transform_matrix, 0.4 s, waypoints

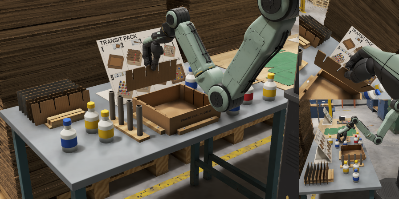R 655 88 197, 7 1 -100, 100 6 7, 0, tips 20 48 149, 31 65 150, 8 65 150, -14 52 67. Base. Camera -797 989 780, 78 -48 -39, -53 -85 -2
matrix: -0.060 0.996 0.068 0.655 0.998 0.060 0.012 0.088 0.007 0.069 -0.998 0.197; gripper: 0.000; thumb: 0.020 0.048 0.149; index: 0.031 0.065 0.150; middle: 0.008 0.065 0.150; ring: -0.014 0.052 0.067
base: 0.000 0.000 0.000

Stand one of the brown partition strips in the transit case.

matrix: -0.058 0.996 0.063 0.644 0.998 0.058 0.007 0.045 0.004 0.063 -0.998 0.167; thumb: 0.022 0.063 0.143; index: 0.029 0.058 0.147; middle: 0.008 0.059 0.147
